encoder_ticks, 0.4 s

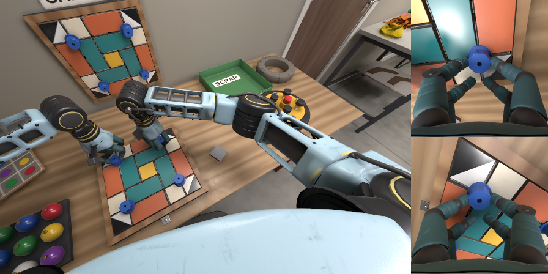R joints 70 -3 -78 74 -113 97 32, 439 91 47, 0 0 -100, -74 -67 0, 25, tips 18 -21 131, 19 21 132, -19 14 129, -19 -12 129. L joints 85 63 -95 115 84 -82 -32, 427 247 46, 0 -1 -100, -11 99 -1, 26, tips 19 21 131, 19 -21 131, -19 -14 129, -19 14 129. Torso joints 693. Base. Head -14 57. Camera 122 -15 529, 52 -13 -84, -25 -97 0
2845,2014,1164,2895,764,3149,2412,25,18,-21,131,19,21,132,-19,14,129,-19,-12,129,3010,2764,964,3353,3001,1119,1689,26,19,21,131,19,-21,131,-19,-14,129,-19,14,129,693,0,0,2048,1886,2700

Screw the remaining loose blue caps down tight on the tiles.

2810,1974,1232,2819,689,3178,3089,11,18,-15,130,19,12,129,-19,14,129,-19,-12,129,3032,2741,936,3378,2999,1124,977,11,18,17,130,19,-14,129,-19,-13,129,-19,13,129,692,0,0,2048,1887,2700
